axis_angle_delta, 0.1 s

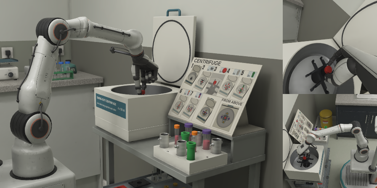R 678 193 200, 0 0 -100, 88 48 0, 19, tips 17 39 176, 26 95 178, 10 63 99, -14 58 88, -31 58 80. Base. Camera -341 -1316 531, 55 81 -19, 83 -56 0

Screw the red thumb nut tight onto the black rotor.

rotation: -0.71 -0.19 -0.67 0.2; gripper: 0.7; thumb: -1.7 0.9 0.0; index: 1.6 -0.8 0.0; middle: 0.0 0.0 0.0; ring: 0.0 0.0 0.0; little: 0.1 0.0 0.0
base: 0.0 0.0 0.0
